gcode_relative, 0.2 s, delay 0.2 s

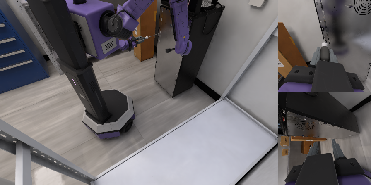R 440 -445 807, 80 32 -50, -21 -64 -74, 47. L 587 3 672, 92 -38 0, -35 -85 -40, 29. Base. Camera -403 -727 1312, 51 41 -76, 60 -80 -3

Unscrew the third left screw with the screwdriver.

T2 G91 G1 X0.9 Y-0.4 Z0.1 A2.1 B-0.7 C0.1 S19.7
